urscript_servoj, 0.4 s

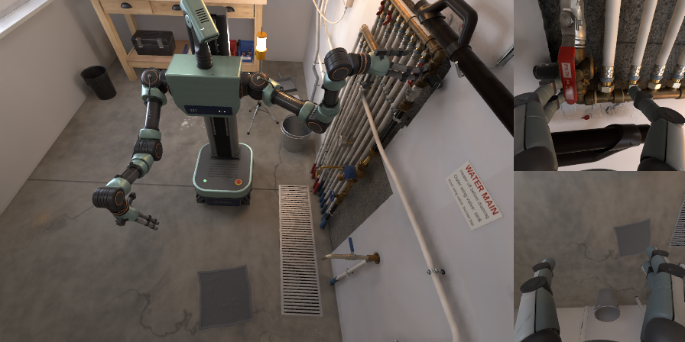R joints 57 0 59 0 -116 -90, 658 -236 707, 0 0 -100, 0 100 0, 126, tips 0 -75 146, 12 74 147, -12 74 147. L joints 69 58 103 -40 -102 -78, 308 712 1249, -14 99 0, -99 -14 2, 87, tips 0 52 146, 12 -52 147, -12 -52 147. Torso joints 435. Camera 1001 256 1624, -57 -1 -82, -4 100 2
servoj([0.9944, 0.0010, 1.0286, 0.0003, -2.0199, -1.5724]) # right
rq_move(0) # right
set_thumb([0.000, -0.075, 0.146]) # right
set_index([0.012, 0.074, 0.147]) # right
set_middle([-0.012, 0.074, 0.147]) # right
servoj([1.2029, 1.0191, 1.7928, -0.6991, -1.7877, -1.3608]) # left
rq_move(79) # left
set_thumb([0.000, 0.052, 0.146]) # left
set_index([0.012, -0.052, 0.147]) # left
set_middle([-0.012, -0.052, 0.147]) # left
set_torso([0.435])

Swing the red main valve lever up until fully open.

servoj([1.0009, 0.0020, 1.0112, 0.0003, -2.0115, -1.5713]) # right
servoj([1.2320, 0.8566, 1.8387, -0.8664, -1.7918, -1.4577]) # left
rq_move(2) # left
set_thumb([0.000, 0.074, 0.146]) # left
set_index([0.012, -0.072, 0.148]) # left
set_middle([-0.012, -0.070, 0.149]) # left
